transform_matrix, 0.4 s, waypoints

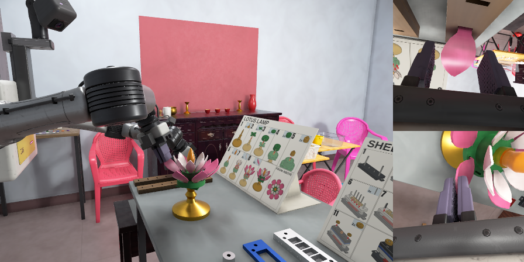R 500 -172 954, 37 -19 -91, 60 -69 39, 4. L 702 69 834, 63 2 -78, -2 100 1, 59. Base. Camera 302 -934 1178, 37 91 -17, 93 -38 0
right matrix: 0.706 0.604 0.369 0.500 0.695 -0.693 -0.194 -0.172 0.138 0.394 -0.909 0.954; gripper: 0.004
left matrix: -0.780 -0.017 0.626 0.702 -0.010 1.000 0.016 0.069 -0.626 0.006 -0.780 0.834; gripper: 0.059
base: 0.000 0.000 0.000

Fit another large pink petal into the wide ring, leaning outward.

right matrix: 0.704 0.615 0.355 0.500 0.700 -0.686 -0.200 -0.172 0.121 0.389 -0.913 0.951; gripper: 0.000
left matrix: -0.779 -0.017 0.627 0.709 -0.010 1.000 0.016 0.069 -0.627 0.006 -0.779 0.826
base: 0.000 -0.001 -0.001
